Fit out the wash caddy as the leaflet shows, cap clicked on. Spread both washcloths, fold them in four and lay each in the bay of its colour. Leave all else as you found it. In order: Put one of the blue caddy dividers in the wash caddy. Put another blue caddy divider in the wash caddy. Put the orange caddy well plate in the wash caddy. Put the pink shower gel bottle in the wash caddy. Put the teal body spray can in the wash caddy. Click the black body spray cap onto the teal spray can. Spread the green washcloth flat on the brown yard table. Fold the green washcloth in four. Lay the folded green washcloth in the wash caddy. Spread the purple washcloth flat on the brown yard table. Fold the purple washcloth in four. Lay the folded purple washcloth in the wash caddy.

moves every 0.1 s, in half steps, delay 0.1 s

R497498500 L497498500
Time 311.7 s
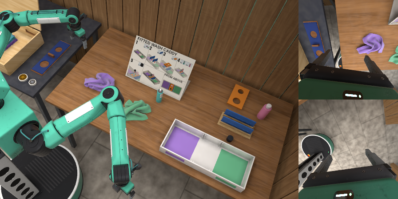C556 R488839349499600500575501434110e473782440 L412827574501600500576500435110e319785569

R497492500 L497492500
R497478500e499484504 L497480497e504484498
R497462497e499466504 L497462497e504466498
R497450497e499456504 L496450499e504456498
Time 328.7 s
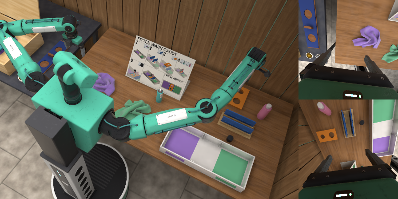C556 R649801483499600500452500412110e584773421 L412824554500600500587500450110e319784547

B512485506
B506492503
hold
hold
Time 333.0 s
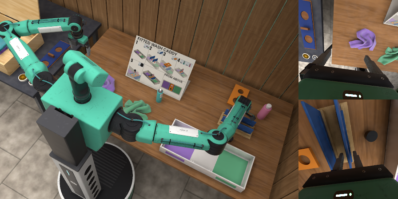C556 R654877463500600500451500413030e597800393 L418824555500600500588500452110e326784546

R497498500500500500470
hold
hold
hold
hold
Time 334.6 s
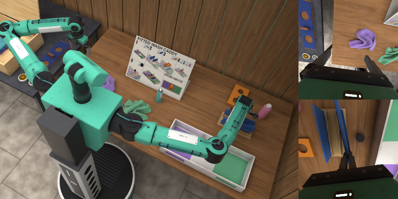C556 R648863454500600500472501404006e593797379 L418825555500600500588500452110e326784546

R459472424499450501500
R458476425500450500500
R456482421500448500500e458510428
R455486420499446501500e455514431
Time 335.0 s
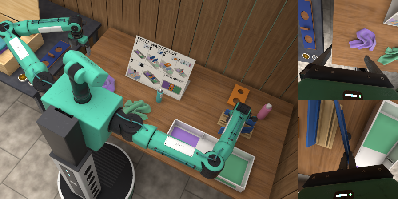C556 R639857436501600501513500401006e584798358 L418825555500600500588500452110e326784546

R455490420499446501500e454514432
R456494421500448500500e449510431
R459500424500450500500e448510435
R459500424499450501500e447510440
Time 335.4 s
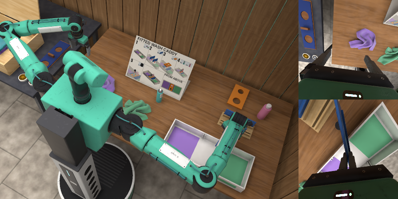C556 R631856421500600500546500411006e576800346 L418824555500600500588500452110e326784546

R459500424499448501500e444510443
R458502422500448500500e440508444
R458506425500450500500e439508448
R461508431500454500500
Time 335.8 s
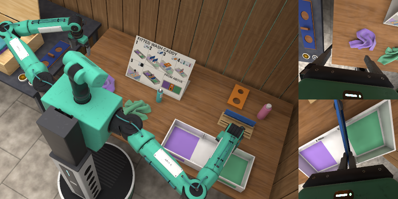C556 R622856405500600500575500434006e564802334 L418824555500600500588500452110e326784547

R474510457500470500500
R488510481
R497504497500498500500
hold
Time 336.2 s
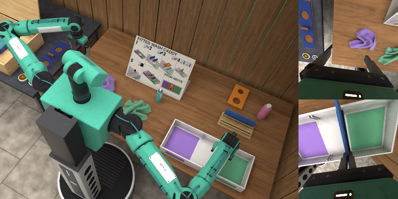C556 R617859396500600500588500453006e555803327 L418824555500600500588500452110e326783546

hold
R497498497
hold
R497502500504500498500
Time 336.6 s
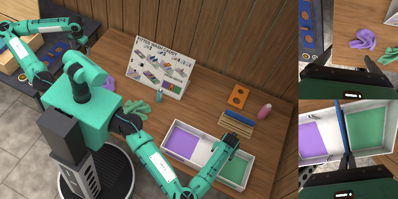C556 R617859396500600500588500453006e555803327 L418824555500600500588500452110e326783547

R496506499508500497500
R496508499508500494500
R496508499
R497508500
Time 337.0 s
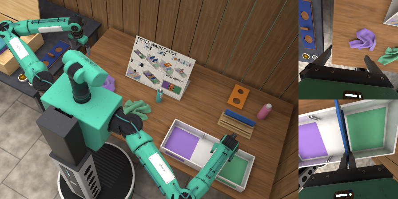C556 R617861396503600504588500453006e552804325 L418824555500600500588500452110e326783546

R497508497
R497508497
R497506497499500501500
R499508499497500503500
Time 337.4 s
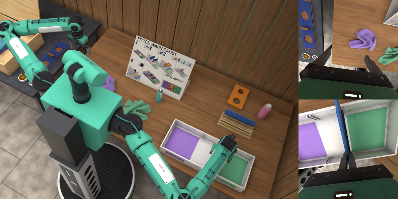C556 R616863395502600504588500453006e552803325 L418825555500600500588500452110e326783547

R500510500494500503500
hold
hold
hold
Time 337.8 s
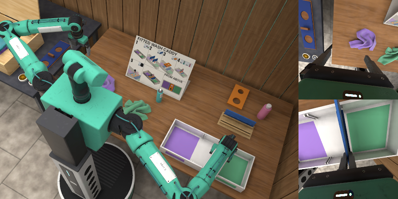C556 R616865396500600502588501453006e554803327 L418825555500600500588500452110e326783546

R497506497
R499518499
R499532499497500500500e509502505
R499542499e509502505
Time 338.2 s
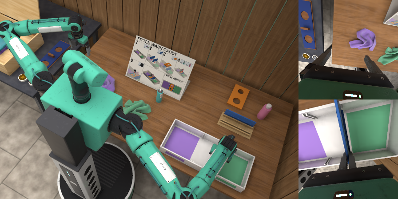C556 R616867396501600502588500453006e554803326 L418824555500600500588500452110e326783546

R500544497497500500500e509506508
R500538497
R500528497
R500518497499500499520
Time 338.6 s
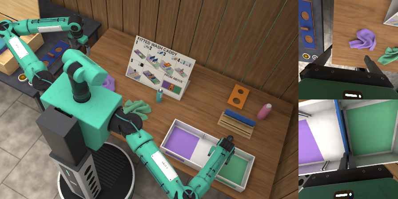C556 R616875396500600500588500453006e556803328 L418824555500600500588500452110e326782546

hold
hold
hold
hold
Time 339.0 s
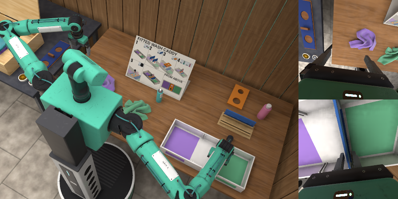C556 R617878396500600500588499452026e556803328 L418824555500600500588500452110e326782546

hold
R497480500
R499462501
R500442506500504500500
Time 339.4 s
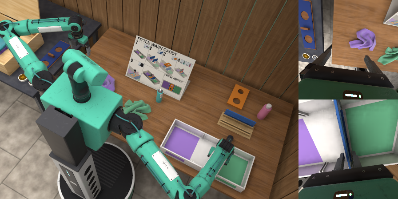C556 R617875396501600499588499452026e556803328 L418824555500600500588500452110e326782546

R506432517500510500500e509498505
R523442543500524500500e536502528
R536460569500538500500
R544482582500546500500
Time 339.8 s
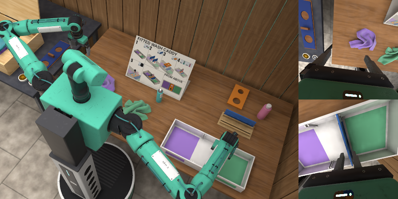C556 R620863402501600500581499442026e559803330 L418824555500600500588500452110e326782546

R546492586500548500503
R546496586500550500500
R544494585501550499500
R546494586501550499500
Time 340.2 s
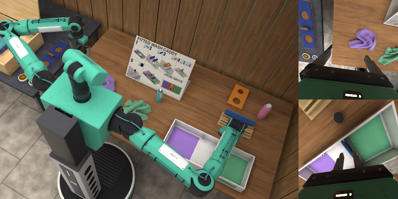C556 R630862420500600499556500417029e574799344 L418825555500600500588500452110e326782547

R547496587500550497500
R544496588499550499500
R544494588500550500500
R546494586501548499500
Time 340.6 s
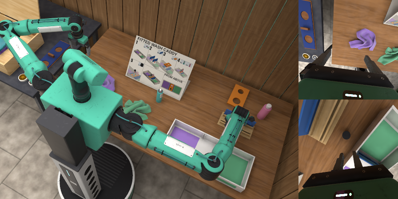C556 R640862439500600499523499403029e586796362 L418825555500600500588500452110e326782546

R546494586500548497500e537484598 Le501502501
R546494586500550497500e533482602
R546494586501550499500e528486605
R547498590501552499500e522492614
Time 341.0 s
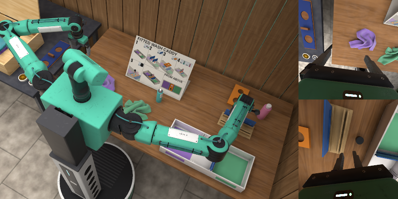C556 R650861457499600499487499401029e594793382 L418825555500600500588500452110e326782546

R549498594500552497500e516494624
R538508576500542497500
R527520553501530499500
R512524522501516499500
